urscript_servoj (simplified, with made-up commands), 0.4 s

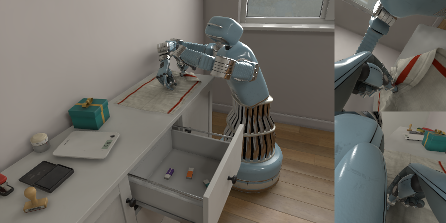R joints 109 62 -61 108 -69 56 -152, 529 75 243, -51 14 -85, 53 83 -18, 14, tips 17 61 127, 16 113 127, 6 69 81, -9 63 71, -20 61 62. L joints -51 139 96 115 149 -46 -80, 452 -36 270, 35 -24 -91, 51 86 -2, 0, tips 19 -78 127, 18 -95 128, 6 -68 74, -10 -64 60, -21 -62 53. Torso joints 93. Camera 698 1405 806, -8 -88 -48, -99 13 -7
right: servoj([1.8986, 1.0878, -1.0625, 1.8935, -1.1961, 0.9825, -2.6526])
right: rq_move(223)
right: set_thumb([0.017, 0.061, 0.127])
right: set_index([0.016, 0.113, 0.127])
right: set_middle([0.006, 0.069, 0.081])
right: set_ring([-0.009, 0.063, 0.071])
right: set_little([-0.020, 0.061, 0.062])
left: servoj([-0.8840, 2.4254, 1.6748, 2.0158, 2.6023, -0.8095, -1.4020])
left: rq_move(255)
left: set_thumb([0.019, -0.078, 0.127])
left: set_index([0.018, -0.095, 0.128])
left: set_middle([0.006, -0.068, 0.074])
left: set_ring([-0.010, -0.064, 0.060])
left: set_little([-0.021, -0.062, 0.053])
set_torso([0.093])

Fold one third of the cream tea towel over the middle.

right: servoj([1.9259, 1.0390, -1.1041, 1.8384, -1.2040, 0.9766, -2.6590])
right: rq_move(209)
right: set_thumb([0.016, 0.062, 0.127])
right: set_index([0.015, 0.128, 0.128])
right: set_middle([0.007, 0.068, 0.081])
left: servoj([-0.8720, 2.4245, 1.6831, 2.0062, 2.6122, -0.8239, -1.3946])
left: set_thumb([0.017, -0.084, 0.125])
left: set_index([0.018, -0.092, 0.127])
left: set_middle([0.007, -0.068, 0.074])
left: set_ring([-0.010, -0.064, 0.064])
left: set_little([-0.020, -0.061, 0.057])
